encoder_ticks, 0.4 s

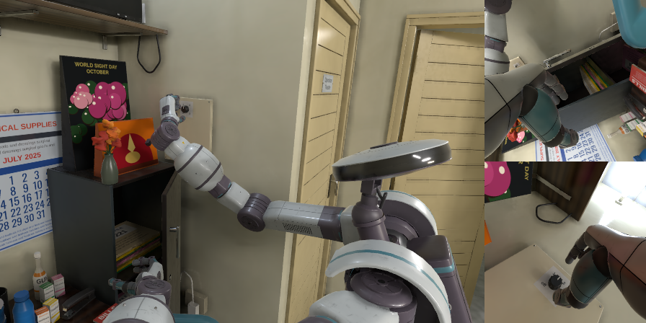R joints 101 8 -29 66 -73 -74 26, 949 -323 1551, 19 -98 -8, 37 0 93, 40, tips 21 17 153, 21 99 154, 9 54 91. L joints 113 67 -104 124 -15 -20 17, 749 176 1093, 98 0 -20, 0 100 1, 70, tips 21 -13 153, 30 -103 155, 6 -103 154. Torso joints 471. Camera 64 792 1678, 44 -86 -24, -88 -46 5
3192,2144,1718,2797,1212,1208,2343,40,21,17,153,21,99,154,9,54,91,3332,2812,860,3462,1874,1818,2240,70,21,-13,153,30,-103,155,6,-103,154,471

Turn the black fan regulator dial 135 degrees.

3209,2103,1740,2813,1289,1195,2142,52,21,8,153,21,108,155,9,54,93,3333,2810,860,3462,1876,1817,2239,71,21,-12,154,30,-103,155,6,-103,154,471
